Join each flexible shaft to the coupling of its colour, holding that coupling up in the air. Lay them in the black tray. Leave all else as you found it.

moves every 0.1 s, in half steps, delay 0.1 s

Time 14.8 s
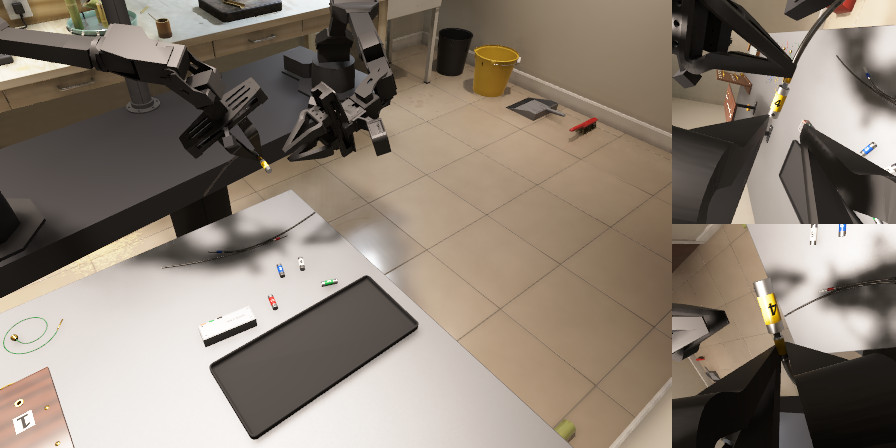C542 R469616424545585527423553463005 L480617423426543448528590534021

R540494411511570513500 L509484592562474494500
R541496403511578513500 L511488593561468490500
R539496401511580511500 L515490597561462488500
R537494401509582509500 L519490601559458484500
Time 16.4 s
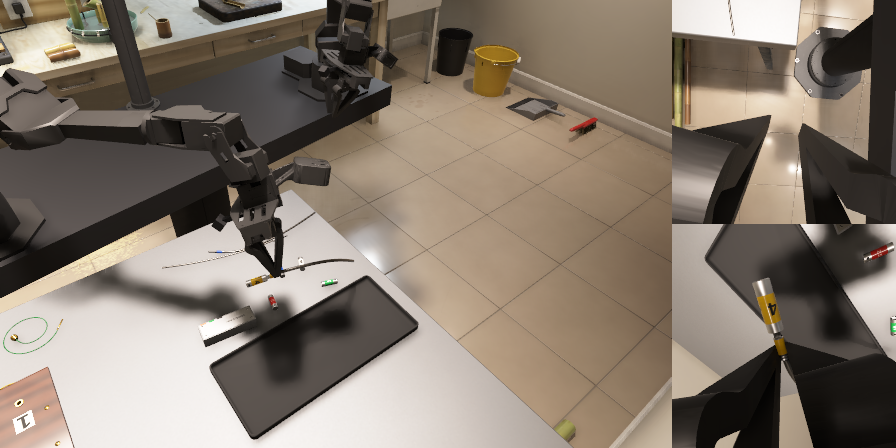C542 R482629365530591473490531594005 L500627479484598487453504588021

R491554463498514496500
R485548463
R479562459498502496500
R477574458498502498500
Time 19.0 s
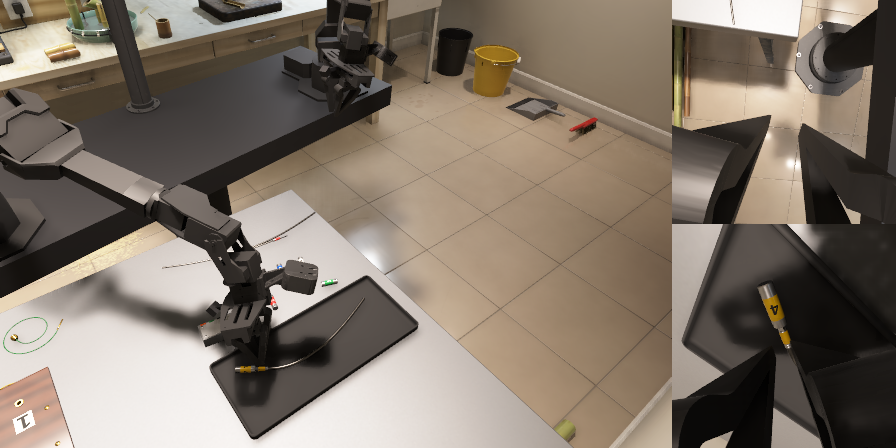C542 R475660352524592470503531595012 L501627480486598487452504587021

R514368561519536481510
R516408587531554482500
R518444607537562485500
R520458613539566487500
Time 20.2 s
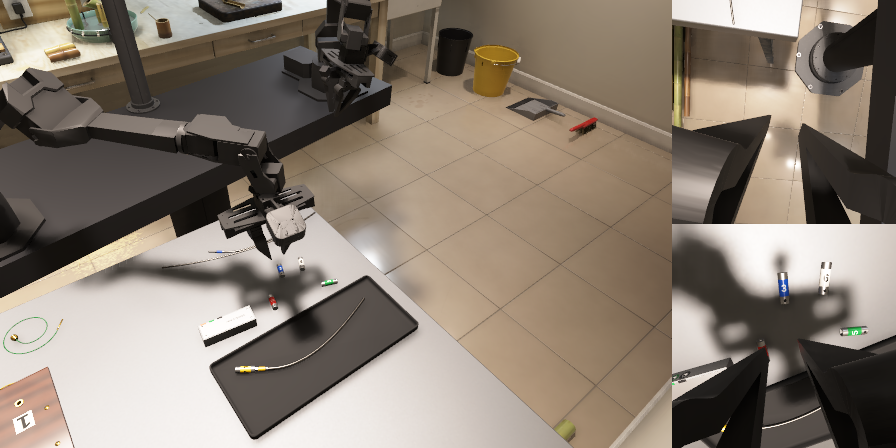C542 R477649398511599502590489542022 L501627480486598487452504587021

R504534528508520499500
R506532506
R506524498
hold
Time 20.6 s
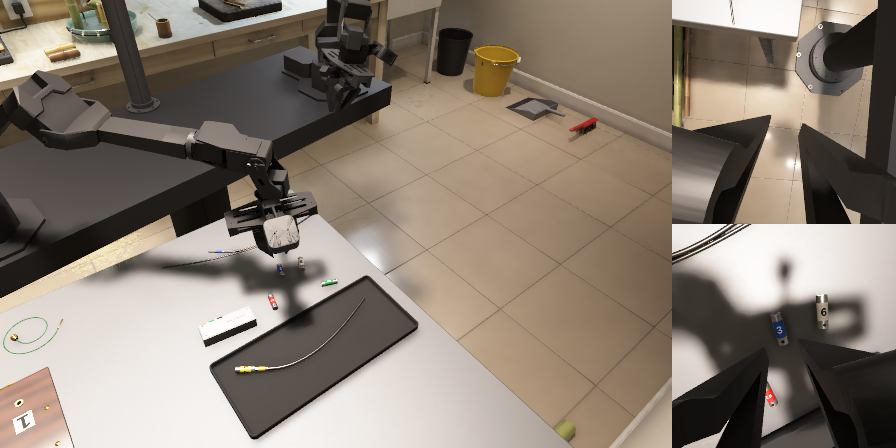C542 R477656403510599506595489531022 L501627480486598487452504587021

hold
hold
hold
R504496498
R502502498502502498500
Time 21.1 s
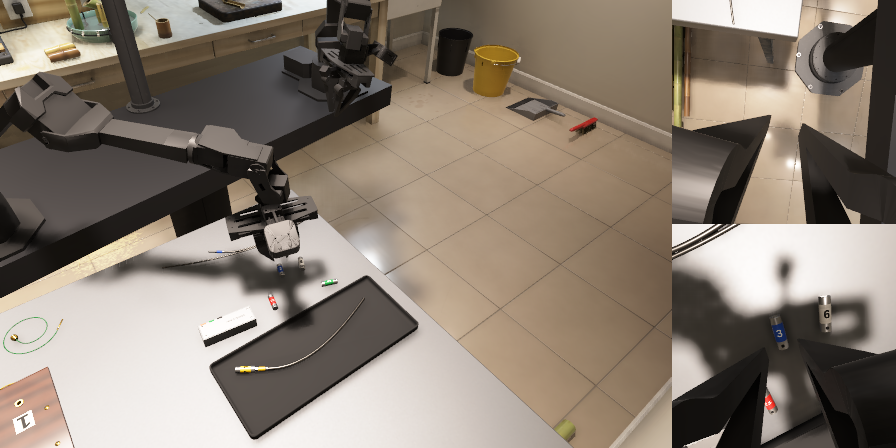C542 R477658403510599506595489530022 L501627480486598488452504587021

R502516496
R502528494
R502534494
R502530496
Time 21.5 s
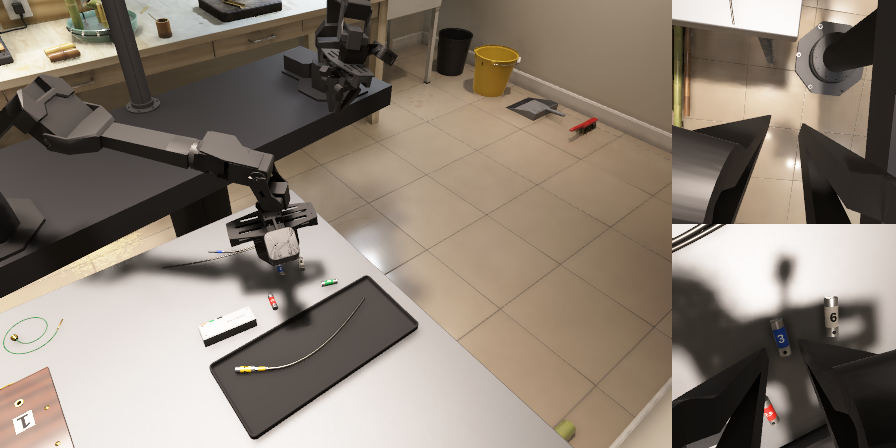C542 R477662403510599506595489530022 L501627480486598488452504587021

R504522498
R504512500
R504504500
hold
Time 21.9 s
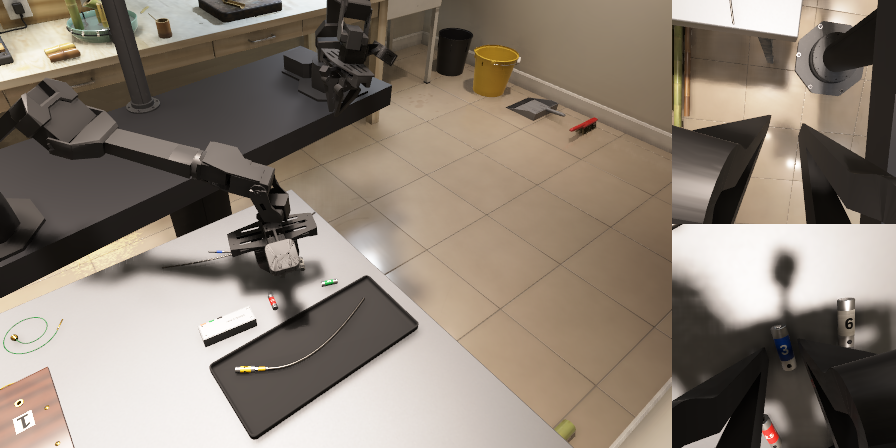C542 R477667403509599506595489530022 L501627480486598488452504587021

hold
hold
R504490500500500498478
hold
hold
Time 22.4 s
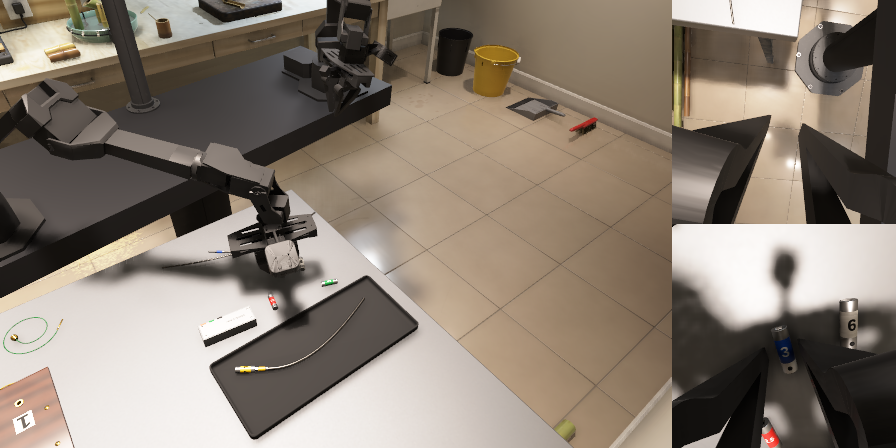C542 R477667403509599506595489529022 L501627480486598488452504587021

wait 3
R512454497499500492500
R516418495499500488500
R518388497
R520362503499494486500
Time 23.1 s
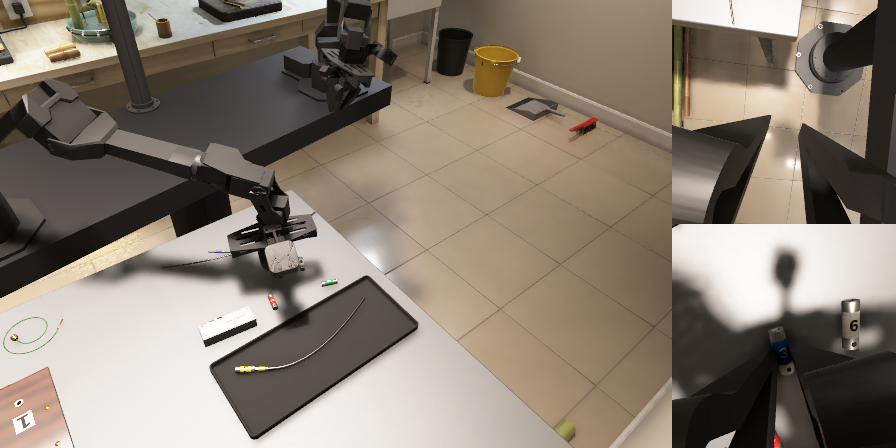C542 R476667403509599506595490530009 L501627480486598488452504587021

R517360519497476486500
R513380541497454486500
R511418563497436490500
R510452578497426492500
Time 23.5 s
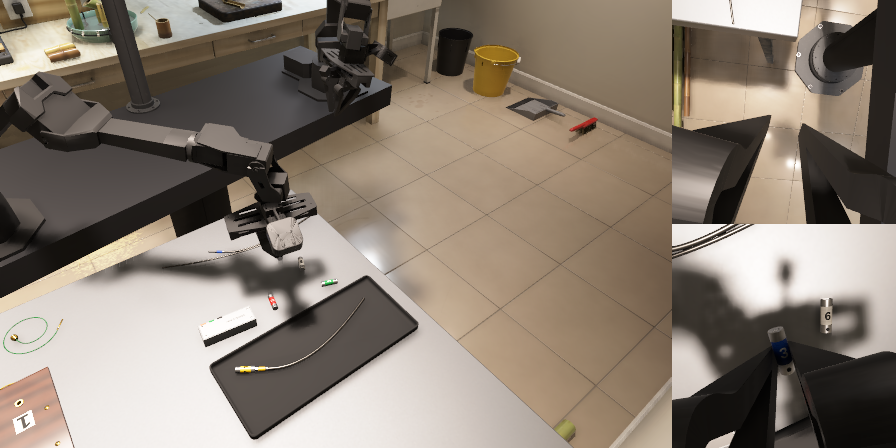C542 R477655404509599507591489540009 L501627480486598488452504587021

R506468580498422494500
R503480576498420494500
R501488572498420494500
R499492572497420492500
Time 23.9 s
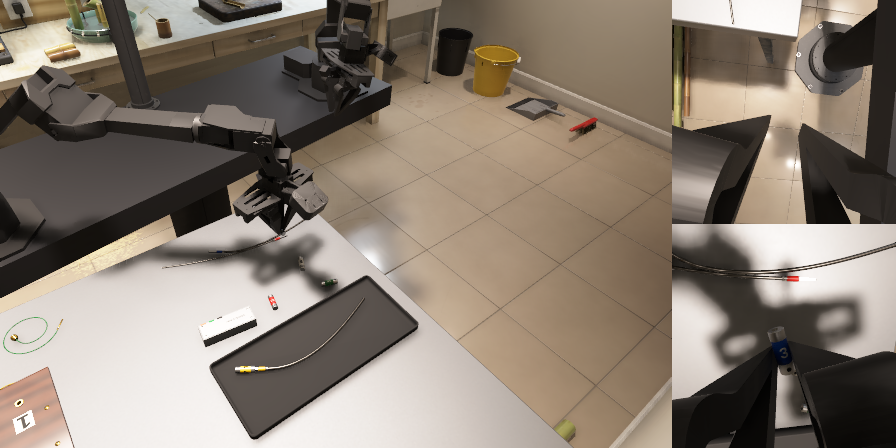C542 R477652416506599509565489576009 L501627480486598488452504587021

R499492574497418492500
R497494576499418492500
R495498577500418494500
R493498577500420494500
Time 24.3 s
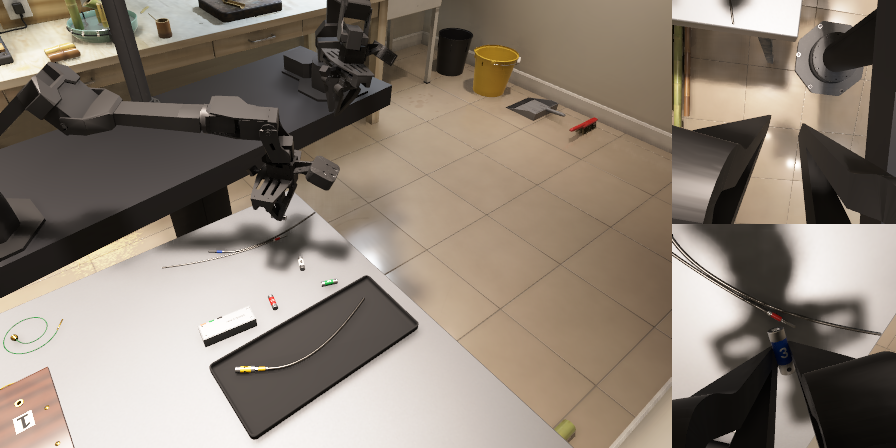C542 R476653427504599510522489597009 L501627480486598488452504587021

R493496573500424494500
R495492569502428494500
R496490558502438494500
R497490546502450494500
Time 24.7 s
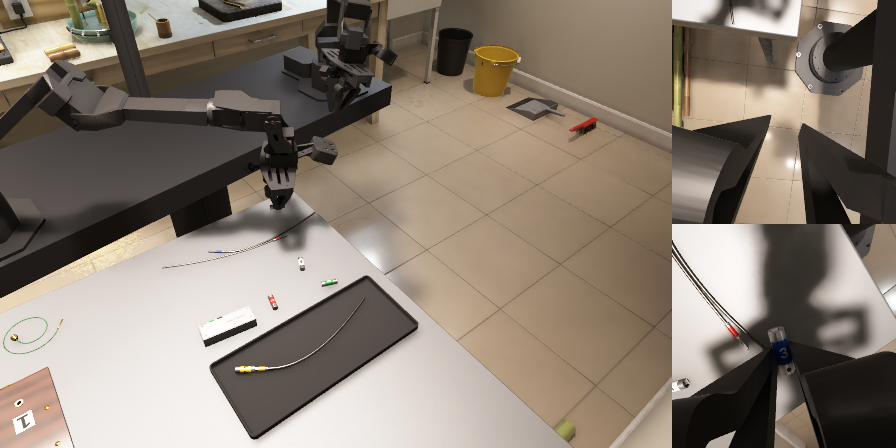C542 R474656439500599511476490597009 L501627480486598488452504587021

R500488534502466494500
R502486524502478494500
R503486514502488496500
hold
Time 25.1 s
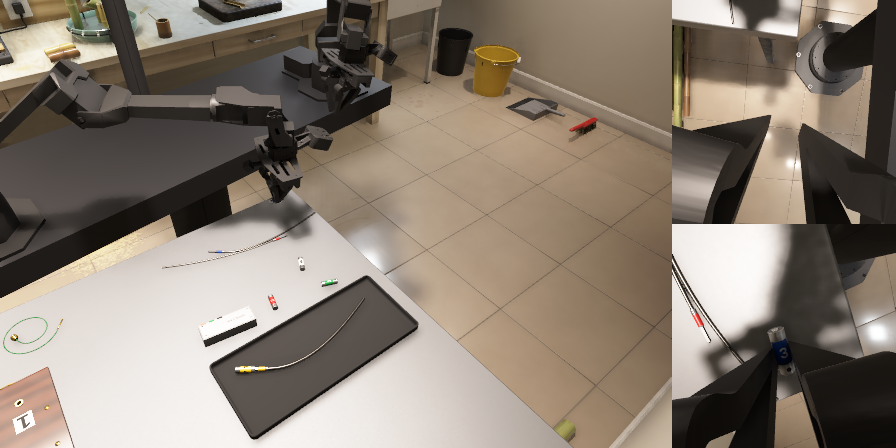C542 R473657445499599511454490588009 L501627480486598488452504587021

hold
R506484504502498496500
hold
R506486504
R504492504
R502502504502500498500
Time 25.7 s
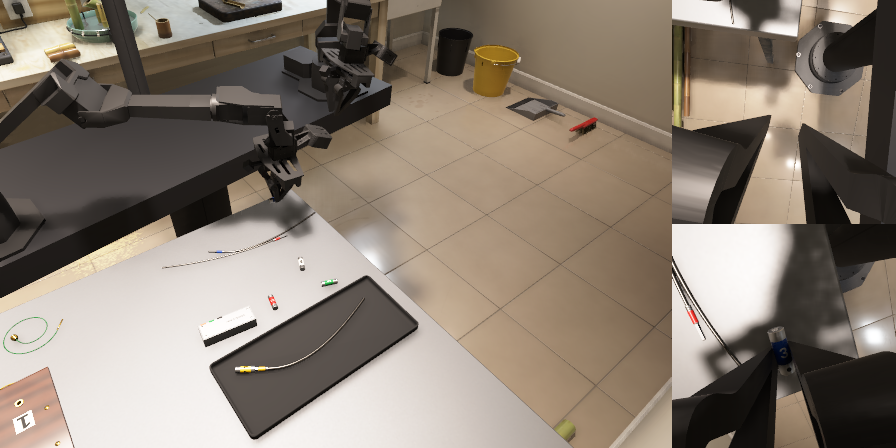C542 R473657446498599511451490587009 L501627480486598488452504587021

R502514504
R502522504
R502528504
R502530504
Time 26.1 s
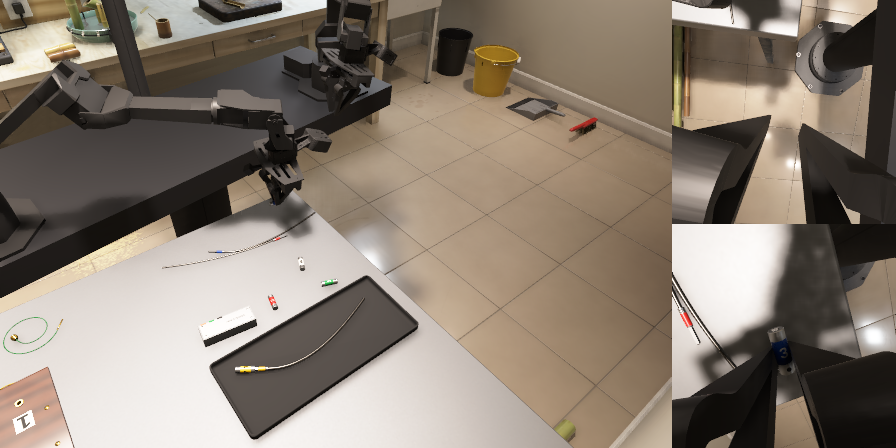C542 R473660446498599511452489587009 L501627480486598488452504587021

R502528504
R502524502
R502516504
R504508504
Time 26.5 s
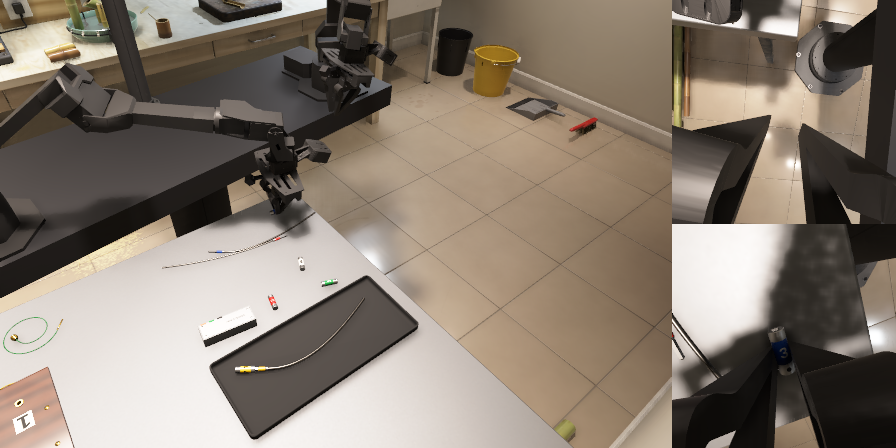C542 R472666446498599511452489587009 L501627480486598488452504587021

hold
R504496504
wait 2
R504496504500500498513
hold
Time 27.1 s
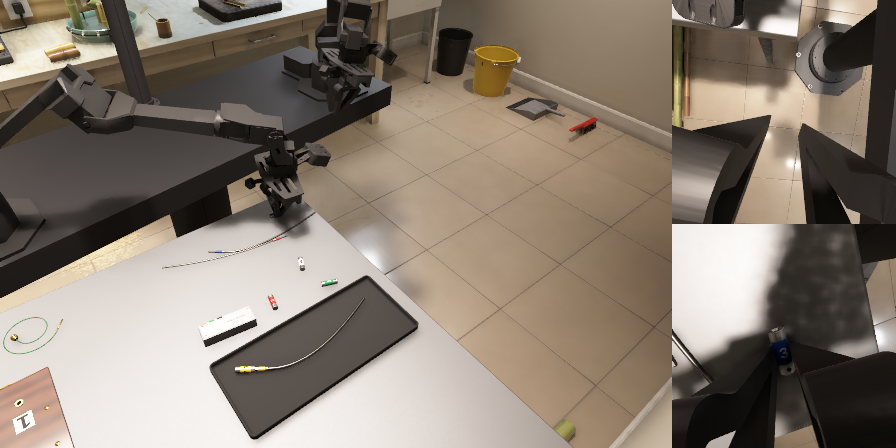C542 R472667446498599511452489587009 L501627480486598488452504587021

R508496497500500496500
hold
R512476497502500494500
R516440497501500490500
R518404493503502488500 L495484490
R515374483501504486500 L490492475496500500500
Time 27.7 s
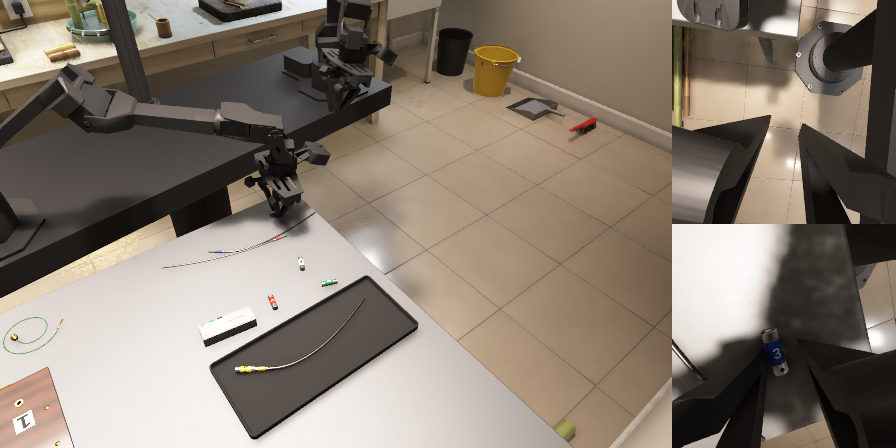C542 R471667447497599511452489587022 L501627480486598488452504587021

R507356463501512486500 L478502449
R490368441497524490500 L462514421
R468394416496538496494 L447520402
R447420400494548500500 L434526392
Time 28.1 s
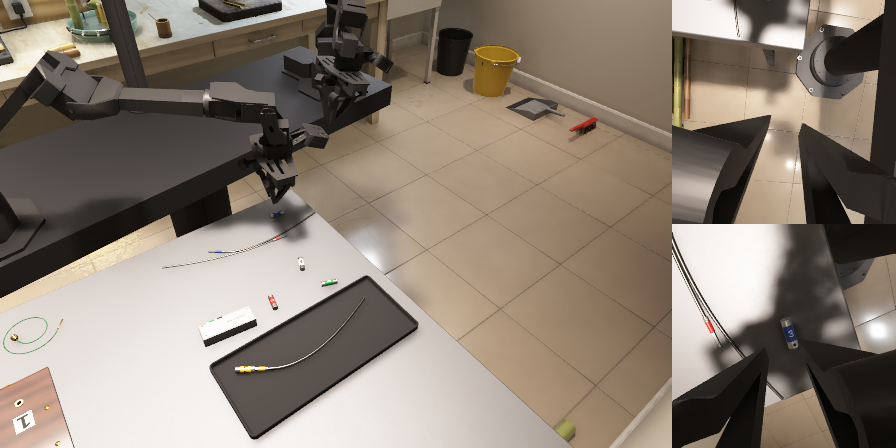C542 R470653441499599511458490590022 L497630473486598488451504587021

R434438394492552499500 L428530393494502500500
R423452401492552499500 L424536395
R418478414492546499500 L421540401
R419512430492540503500 L417546412494500500500
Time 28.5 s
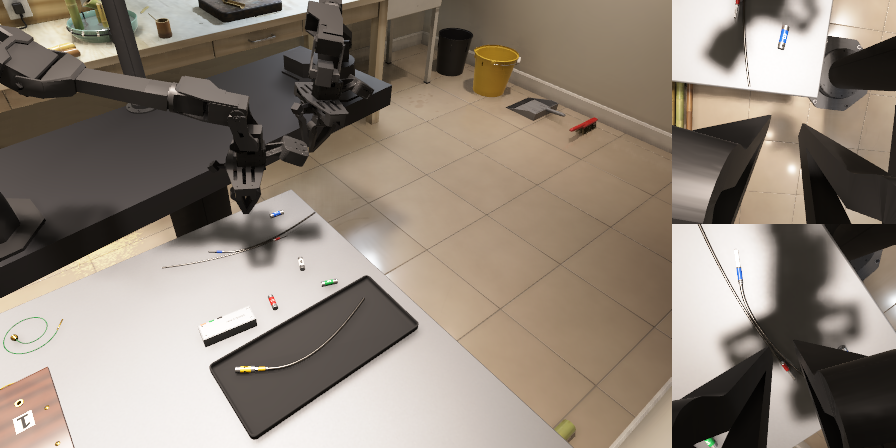C542 R458649425497600507487493599016 L486637456485598487451504587021

R436530446494530502500 L421558429
R466526466496518496500 L428574453498504500500
R491506483499508490500 L448574468
R506488494 L466556472496502502500
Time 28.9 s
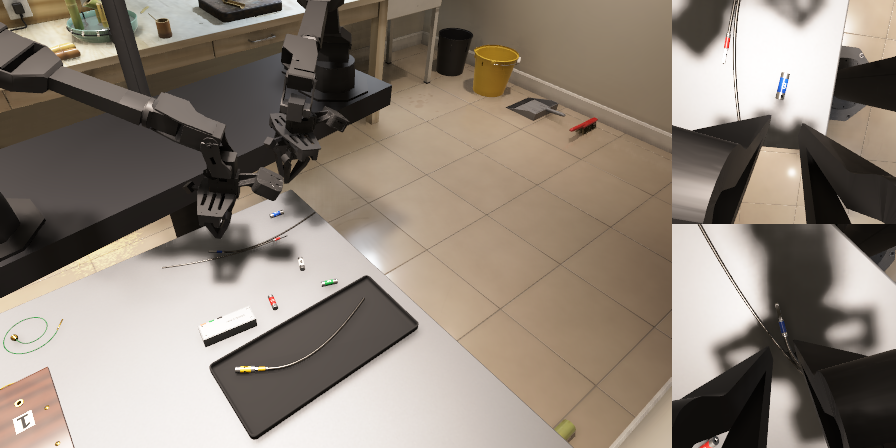C542 R448657417494600504504496600016 L474650447485598488452503588021

R510478497499502488500 L484530471492498503500
L492510473490496505500
L496498476
L497490482492498503500
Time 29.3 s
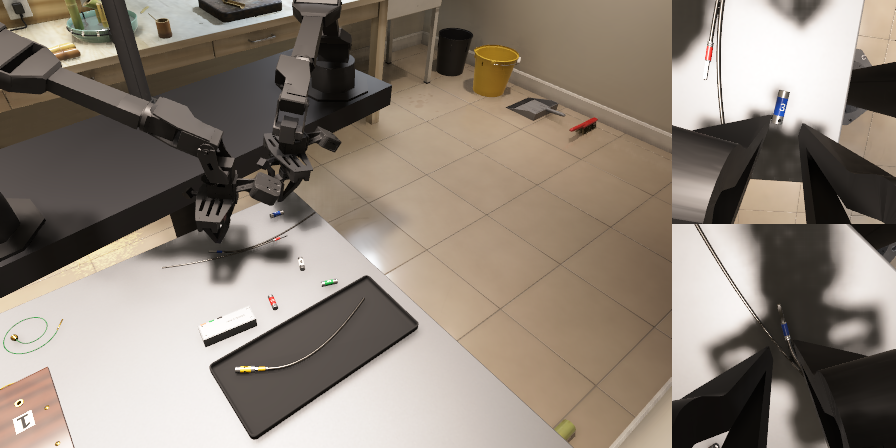C542 R448659416496600504504496600016 L471658445485598487452504588021

hold
L499484486
hold
R506480500500500494500 L499490490
R504498500500500496500 L497498492496500500500
R504516502500500498500 L496512494
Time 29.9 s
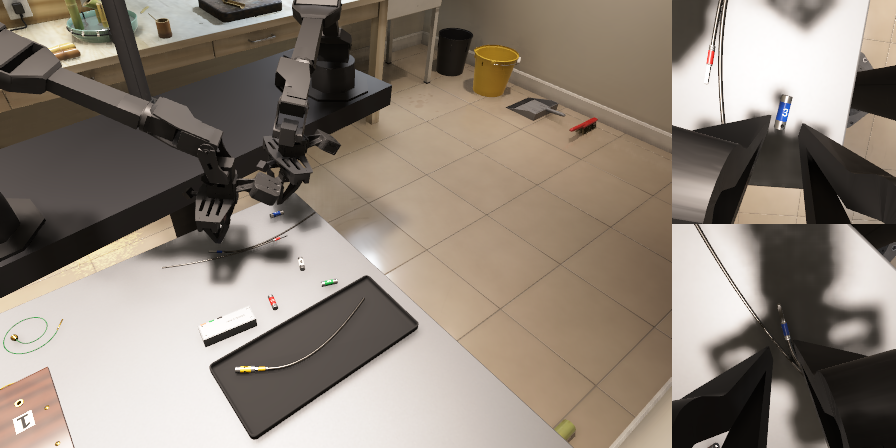C542 R448659416496600504504496600016 L471659444484598486452504587021

R504528506 L496526496498498500500
R502538506 L494532496
R502536506 L492532497498500500500
R502530504 L492526497
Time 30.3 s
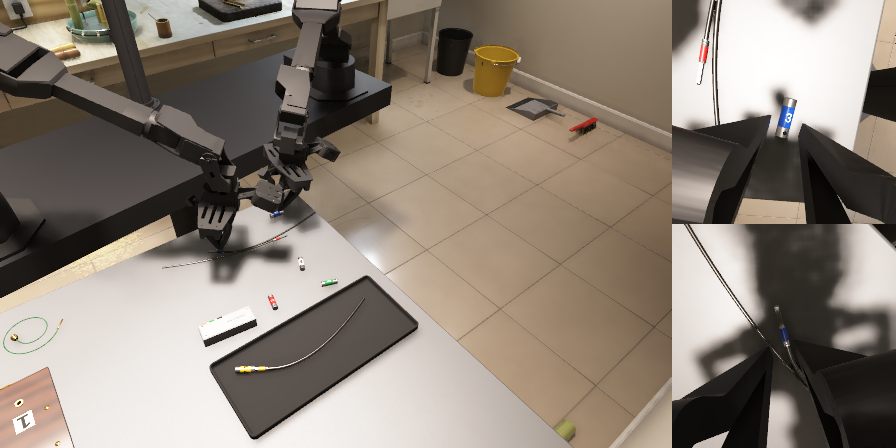C542 R448664417496600504504496600016 L470664444485598486451505587021

R502522504500502500500 L492518497
R502512502 L494508496
hold
hold
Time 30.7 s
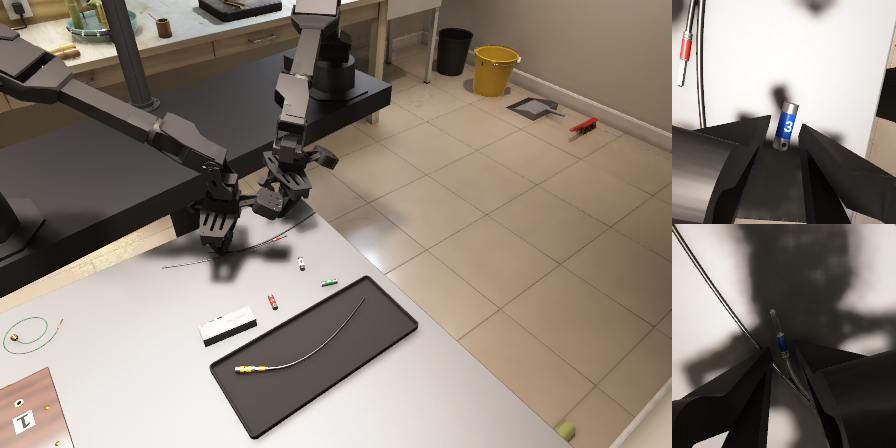C542 R448667417495600504505496600016 L470669444485598486451505587021

hold
R502502502500500498484 L496494496498502502479
hold
hold
hold
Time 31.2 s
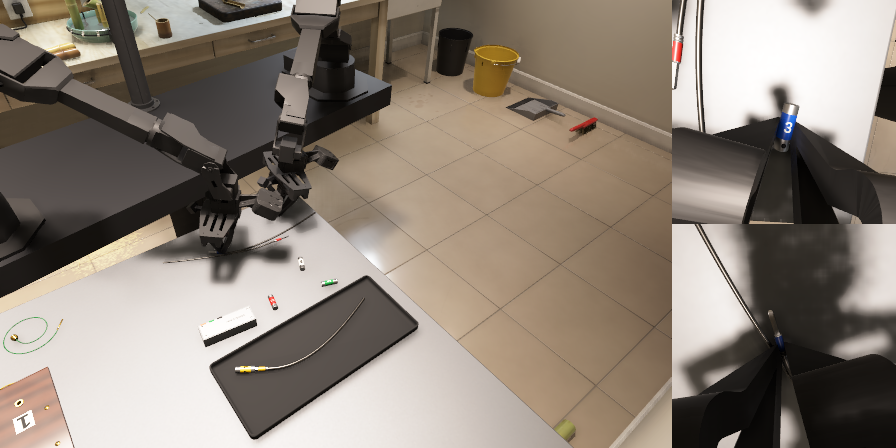C542 R448667416496600504505496600004 L470669444484598487452504587009

hold
hold
hold
hold
